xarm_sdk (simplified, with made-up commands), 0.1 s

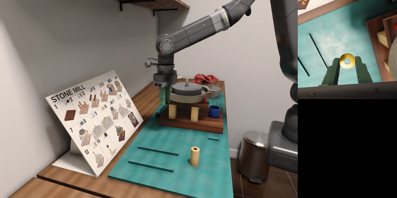R 556 217 975, 0 1 -100, -1 -100 -1, 29. Camera 206 862 1258, 52 -78 -35, -84 -55 -2
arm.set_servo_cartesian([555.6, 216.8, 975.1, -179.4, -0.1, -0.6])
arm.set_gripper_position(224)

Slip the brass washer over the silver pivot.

arm.set_servo_cartesian([553.3, 170.1, 999.2, -179.8, 0.0, -0.6])
arm.set_gripper_position(2)
